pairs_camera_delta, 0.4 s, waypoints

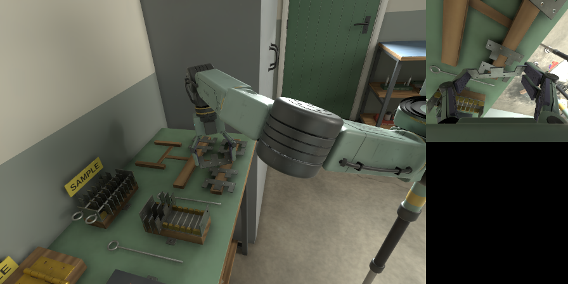R 6 52 709, 15 91 39, 98 -19 5, 99. Base. Camera 1356, -9 -84 -54

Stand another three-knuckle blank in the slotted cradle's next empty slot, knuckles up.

position x=-39 y=+22 z=-61 rotation rx=+18.9 ry=-24.3 rz=-5.7 grip=-12 | base forward=+0 left=-1 turn_left=+0.0
